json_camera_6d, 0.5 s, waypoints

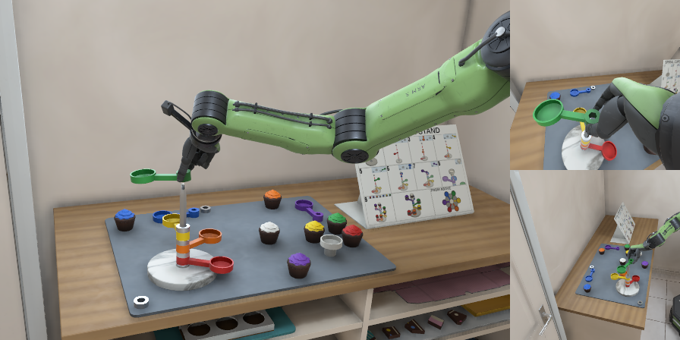R -157 6 1151, -44 80 41, 26 -33 91, 15, tips 15 25 124, 15 65 125, 6 45 64, -10 42 56. Base. Camera 671, 5 -94 -34
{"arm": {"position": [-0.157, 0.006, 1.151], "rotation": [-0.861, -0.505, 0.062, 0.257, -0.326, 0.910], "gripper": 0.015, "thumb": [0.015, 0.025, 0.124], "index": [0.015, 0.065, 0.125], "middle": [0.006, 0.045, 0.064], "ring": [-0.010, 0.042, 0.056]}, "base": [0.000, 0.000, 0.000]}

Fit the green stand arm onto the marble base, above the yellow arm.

{"arm": {"position": [-0.161, 0.004, 1.165], "rotation": [-0.848, -0.523, 0.085, 0.283, -0.312, 0.907], "gripper": 0.000, "thumb": [0.017, 0.045, 0.118], "index": [0.018, 0.044, 0.118], "middle": [0.006, 0.045, 0.064], "ring": [-0.010, 0.042, 0.056]}, "base": [0.000, 0.000, 0.000]}
